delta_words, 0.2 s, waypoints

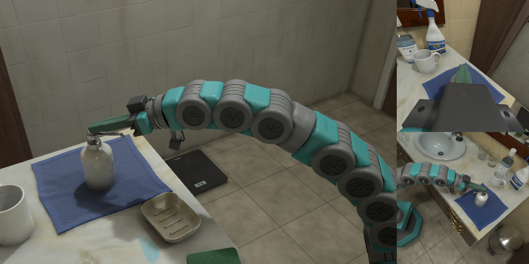R -215 500 719, -92 35 17, 18 0 98, 0. Camera 1457, 0 58 81, 100 0 0

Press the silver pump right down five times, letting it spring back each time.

R left 4 up 8 tipright 2 open 1
